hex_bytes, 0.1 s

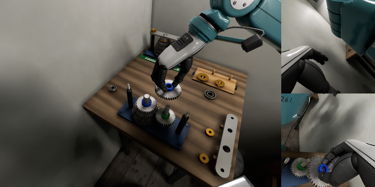R 79 264 257, 1 100 0, -96 1 -26, 16, tips 16 30 124, 25 61 125, 5 60 125. L -360 227 -130, 10 88 47, -20 48 -85, 96, tips 15 12 123, 21 -106 124, 4 -106 125. Base. Head -16 50. Camera 433, 0 76 65, 100 0 0

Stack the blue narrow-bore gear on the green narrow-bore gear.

88382A8488048027DAFD6800800800800800800800800800800800800800800800000800800800800800800800800800800800800800800
